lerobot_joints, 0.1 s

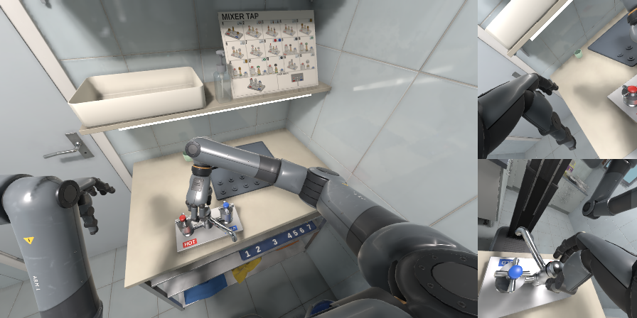R joints 55 27 -53 87 97 -97 -86, 475 6 137, 0 0 -100, -87 49 0, 46, tips 17 16 124, 26 77 125, 6 78 124, -13 40 67. L joints 11 8 2 138 7 -112 7, 468 267 272, 0 0 -100, -100 0 0, 96, tips 17 13 122, 29 -106 123, 6 -107 125, -18 -107 121. Torso joints 760. Base. Camera 130 -22 680, 71 -19 -68, -26 -96 0
{"right_j1.pos": 55.0, "right_j2.pos": 27.0, "right_j3.pos": -52.7, "right_j4.pos": 86.9, "right_j5.pos": 96.9, "right_j6.pos": -97.1, "right_j7.pos": -86.2, "right_grip.pos": 47, "right_thumb_x.pos": 16.9, "right_thumb_y.pos": 15.5, "right_thumb_z.pos": 123.6, "right_index_x.pos": 26.3, "right_index_y.pos": 77.4, "right_index_z.pos": 124.9, "right_middle_x.pos": 5.6, "right_middle_y.pos": 77.7, "right_middle_z.pos": 124.3, "right_ring_x.pos": -13.1, "right_ring_y.pos": 40.5, "right_ring_z.pos": 66.6, "left_j1.pos": 10.8, "left_j2.pos": 7.8, "left_j3.pos": 1.8, "left_j4.pos": 138.4, "left_j5.pos": 6.7, "left_j6.pos": -111.8, "left_j7.pos": 7.2, "left_grip.pos": 100, "left_thumb_x.pos": 16.9, "left_thumb_y.pos": 12.7, "left_thumb_z.pos": 122.0, "left_index_x.pos": 29.1, "left_index_y.pos": -106.0, "left_index_z.pos": 123.5, "left_middle_x.pos": 5.6, "left_middle_y.pos": -106.9, "left_middle_z.pos": 124.6, "left_ring_x.pos": -18.0, "left_ring_y.pos": -107.0, "left_ring_z.pos": 121.0, "t1.pos": 759.9, "forward.pos": 0.0, "left.pos": 0.0, "turn_left.pos": 0.0}

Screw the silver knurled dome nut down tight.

{"right_j1.pos": 54.9, "right_j2.pos": 27.1, "right_j3.pos": -52.6, "right_j4.pos": 87.1, "right_j5.pos": 96.9, "right_j6.pos": -96.9, "right_j7.pos": -85.9, "right_grip.pos": 37, "right_thumb_x.pos": 16.9, "right_thumb_y.pos": 20.4, "right_thumb_z.pos": 123.6, "right_index_x.pos": 25.3, "right_index_y.pos": 71.4, "right_index_z.pos": 124.9, "right_middle_x.pos": 5.6, "right_middle_y.pos": 72.8, "right_middle_z.pos": 124.3, "right_ring_x.pos": -13.3, "right_ring_y.pos": 40.5, "right_ring_z.pos": 66.7, "left_j1.pos": 10.9, "left_j2.pos": 7.8, "left_j3.pos": 1.7, "left_j4.pos": 138.4, "left_j5.pos": 6.6, "left_j6.pos": -111.8, "left_j7.pos": 7.3, "left_grip.pos": 100, "left_thumb_x.pos": 16.9, "left_thumb_y.pos": 12.7, "left_thumb_z.pos": 122.0, "left_index_x.pos": 29.1, "left_index_y.pos": -106.0, "left_index_z.pos": 123.5, "left_middle_x.pos": 5.6, "left_middle_y.pos": -106.9, "left_middle_z.pos": 124.6, "left_ring_x.pos": -18.0, "left_ring_y.pos": -107.0, "left_ring_z.pos": 121.0, "t1.pos": 759.9, "forward.pos": 0.1, "left.pos": 0.0, "turn_left.pos": 0.0}
